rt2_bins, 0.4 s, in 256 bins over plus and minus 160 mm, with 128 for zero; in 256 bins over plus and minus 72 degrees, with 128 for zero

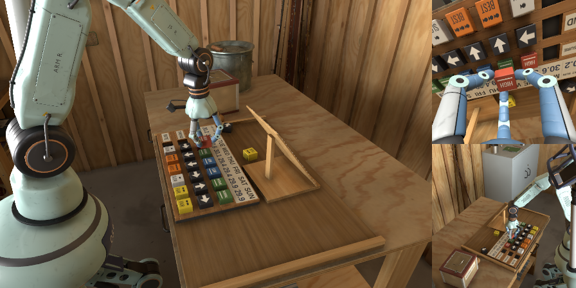R 363 144 103, 3 -1 -100, 73 69 2, 40, tips 0 -28 146, 25 14 147, -24 14 147. Base. Camera 200 -645 586, 21 82 -53, 96 -27 -4

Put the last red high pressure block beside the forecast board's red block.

0 126 195 125 128 128 130 211 128 128 128 128 128 128 128 128 128 128 128 128
